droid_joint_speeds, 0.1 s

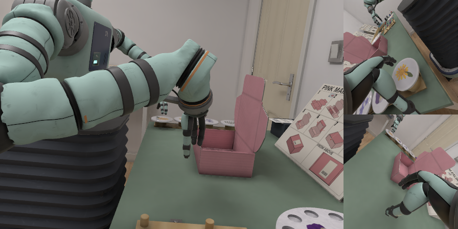R joints 11 63 -2 122 117 -87 -11, 374 -265 934, 3 7 -100, 34 94 7, 59, tips 12 3 105, 18 75 106, 4 76 106. L joints -35 93 7 114 144 -54 -74, 273 394 863, 1 -4 -100, -26 97 -4, 81, tips 12 28 92, 18 -106 93, 4 -107 94. Torso joints 253. Base. Camera 324 -799 1117, 0 98 -21, 100 1 8

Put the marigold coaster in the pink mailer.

[0.00, 0.00, 0.00, 0.00, 0.00, 0.00, 0.00, 0.26, 0.000, 0.000, 0.000, 0.000, 0.000, 0.000, 0.000, 0.000, 0.000, -0.21, 0.02, 0.31, 0.05, 0.03, -0.07, 0.10, 0.00, 0.000, 0.000, 0.000, 0.000, 0.000, 0.000, 0.000, 0.000, 0.000, 0.000, 0.000, 0.000, 0.00]
